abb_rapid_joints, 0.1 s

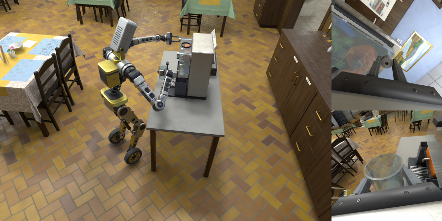R joints 14 51 -6 128 95 -61 -31, 396 -135 293, 34 85 -41, 93 -37 1, 78. L joints 84 24 -72 65 -82 13 -88, 709 13 452, 72 -69 0, 25 26 93, 31. Torso joints 407. Base. Camera -709 -1548 1487, 46 56 -69, 79 -61 3
T_ROB_R: MoveAbsJ [13.7,51.2,-5.9,128.1,95.4,-61.3,-30.6], vmax, fine, tool0;
T_ROB_R: g_MoveTo 78.2;
T_ROB_L: MoveAbsJ [84.1,23.5,-71.9,65.4,-82.3,12.7,-87.9], vmax, fine, tool0;
T_ROB_L: g_MoveTo 30.9;
Set_torso [406.5];
Set_base [0.0,0.0,0.0];

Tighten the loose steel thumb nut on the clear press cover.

T_ROB_R: g_MoveTo 68.1;
T_ROB_L: MoveAbsJ [83.7,23.4,-71.3,65.4,-82.3,12.7,-90.7], vmax, fine, tool0;
T_ROB_L: g_MoveTo 21.2;
Set_base [0.1,0.1,0.0];
